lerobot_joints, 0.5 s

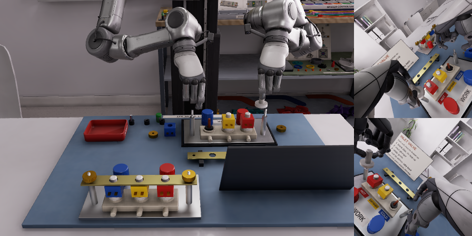R joints 30 20 -55 111 6 -87 55, 564 -18 121, 0 0 -100, 98 21 0, 23, tips 15 23 122, 17 78 124, 7 47 79, -11 43 71. L joints 16 27 -31 122 17 -85 29, 564 173 144, 0 0 -100, -96 28 0, 2, tips 17 -37 122, 19 -63 124, 7 -48 70, -11 -45 62. Torso joints 781. Base. Camera 1364 -44 518, -88 -3 -48, -2 100 -2
{"right_j1.pos": 29.5, "right_j2.pos": 19.9, "right_j3.pos": -54.5, "right_j4.pos": 111.4, "right_j5.pos": 5.8, "right_j6.pos": -86.9, "right_j7.pos": 55.1, "right_grip.pos": 22, "right_thumb_x.pos": 15.2, "right_thumb_y.pos": 23.2, "right_thumb_z.pos": 122.5, "right_index_x.pos": 17.3, "right_index_y.pos": 78.1, "right_index_z.pos": 124.1, "right_middle_x.pos": 6.8, "right_middle_y.pos": 47.1, "right_middle_z.pos": 79.2, "right_ring_x.pos": -10.6, "right_ring_y.pos": 43.4, "right_ring_z.pos": 70.8, "left_j1.pos": 16.3, "left_j2.pos": 27.4, "left_j3.pos": -30.7, "left_j4.pos": 121.9, "left_j5.pos": 16.6, "left_j6.pos": -84.8, "left_j7.pos": 29.5, "left_grip.pos": 2, "left_thumb_x.pos": 17.5, "left_thumb_y.pos": -37.2, "left_thumb_z.pos": 122.3, "left_index_x.pos": 18.8, "left_index_y.pos": -62.9, "left_index_z.pos": 124.1, "left_middle_x.pos": 7.2, "left_middle_y.pos": -47.9, "left_middle_z.pos": 69.9, "left_ring_x.pos": -10.9, "left_ring_y.pos": -45.3, "left_ring_z.pos": 62.2, "t1.pos": 781.3, "forward.pos": 0.0, "left.pos": 0.0, "turn_left.pos": 0.0}

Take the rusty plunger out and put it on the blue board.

{"right_j1.pos": 30.8, "right_j2.pos": 17.0, "right_j3.pos": -57.7, "right_j4.pos": 103.8, "right_j5.pos": 6.0, "right_j6.pos": -79.2, "right_j7.pos": 52.9, "right_grip.pos": 22, "right_thumb_x.pos": 15.4, "right_thumb_y.pos": 22.7, "right_thumb_z.pos": 122.5, "right_index_x.pos": 17.3, "right_index_y.pos": 78.2, "right_index_z.pos": 124.0, "right_middle_x.pos": 6.8, "right_middle_y.pos": 47.3, "right_middle_z.pos": 80.4, "right_ring_x.pos": -10.6, "right_ring_y.pos": 43.6, "right_ring_z.pos": 70.4, "left_j1.pos": 16.3, "left_j2.pos": 27.4, "left_j3.pos": -30.6, "left_j4.pos": 121.9, "left_j5.pos": 16.6, "left_j6.pos": -84.8, "left_j7.pos": 29.5, "left_grip.pos": 0, "left_thumb_x.pos": 16.5, "left_thumb_y.pos": -42.3, "left_thumb_z.pos": 120.3, "left_index_x.pos": 19.7, "left_index_y.pos": -57.5, "left_index_z.pos": 121.9, "left_middle_x.pos": 7.1, "left_middle_y.pos": -47.9, "left_middle_z.pos": 69.8, "left_ring_x.pos": -10.9, "left_ring_y.pos": -44.5, "left_ring_z.pos": 62.6, "t1.pos": 781.3, "forward.pos": 0.1, "left.pos": 0.0, "turn_left.pos": 0.0}
